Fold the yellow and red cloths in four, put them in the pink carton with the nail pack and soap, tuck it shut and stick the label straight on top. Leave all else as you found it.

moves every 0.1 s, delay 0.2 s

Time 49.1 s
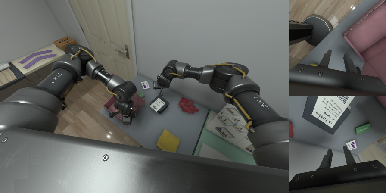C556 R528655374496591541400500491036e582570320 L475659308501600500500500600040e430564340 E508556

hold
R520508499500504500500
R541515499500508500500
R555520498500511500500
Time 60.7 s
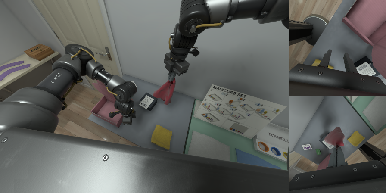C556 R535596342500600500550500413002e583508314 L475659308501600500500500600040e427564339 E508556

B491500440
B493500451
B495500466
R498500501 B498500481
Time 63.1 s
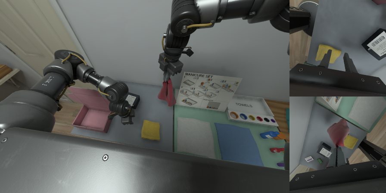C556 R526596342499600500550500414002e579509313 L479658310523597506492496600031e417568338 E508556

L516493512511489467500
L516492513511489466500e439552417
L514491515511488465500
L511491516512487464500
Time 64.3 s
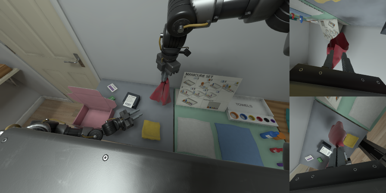C556 R525595342500600500550500413002e577509314 L493651322585508553447499585026e379617280 E508556

hold
hold
R502500500 L502500499
R502500501
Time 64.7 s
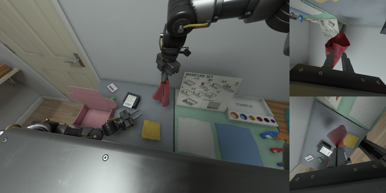C556 R525595342500600500550500413002e578509313 L493651322585507553447500585026e379618280 E508556

hold
hold
L500499500
hold
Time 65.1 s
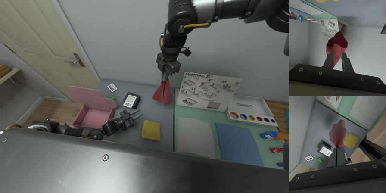C556 R526595342500600500550500413002e578509313 L494651322585507553447500585026e380618280 E508556

hold
hold
hold
hold
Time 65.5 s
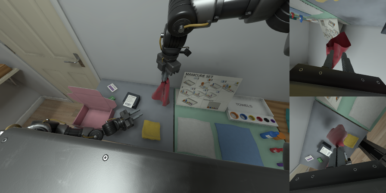C556 R526595342500600500550500413002e578509314 L494651322585507553447500585026e380618280 E508556

hold
hold
hold
hold
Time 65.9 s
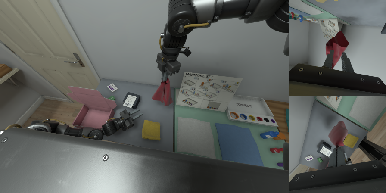C556 R526595342500600500550500413002e578509314 L494651322585507553447500585026e380618280 E508556

hold
hold
hold
hold
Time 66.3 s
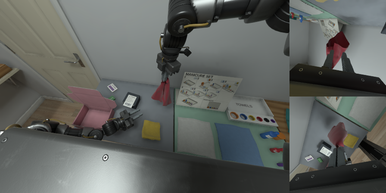C556 R526595342500600500550500413002e578509314 L494651322585507553447500585026e380618280 E508556

hold
hold
hold
hold
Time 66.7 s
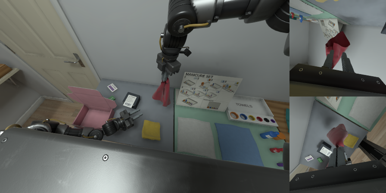C556 R526595342500600500550500413002e578509314 L494651322585507553447500585026e380618280 E508556

hold
hold
hold
hold
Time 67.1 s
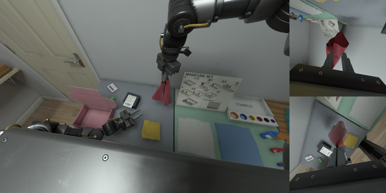C556 R526595342500600500550500413002e578509314 L494651322585507553447500585026e380618280 E508556

hold
hold
hold
hold
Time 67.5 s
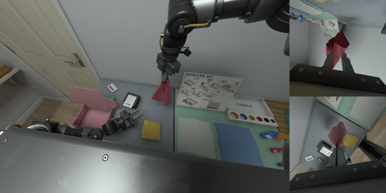C556 R526595342500600500550500413002e578509314 L494651322585507553447500585026e380618280 E508556

hold
hold
hold
hold
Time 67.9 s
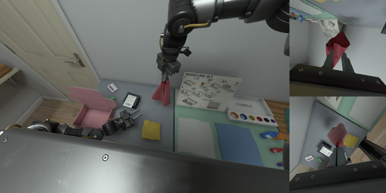C556 R526595342500600500550500413002e578509314 L494651322585507553447500585026e380618280 E508556

hold
hold
hold
hold
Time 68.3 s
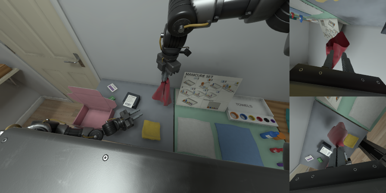C556 R526595342500600500550500413002e578509314 L494651322585507553447500585026e380618280 E508556

hold
hold
hold
hold
hold
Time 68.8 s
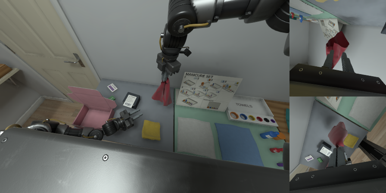C556 R526595342500600500550500413002e578509314 L494651322585507553447500585026e380618280 E508556

hold
hold
hold
hold
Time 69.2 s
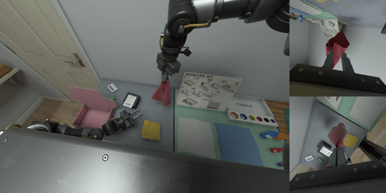C556 R526595342500600500550500413002e578509314 L494651322585507553447500585026e380618280 E508556

hold
hold
hold
hold
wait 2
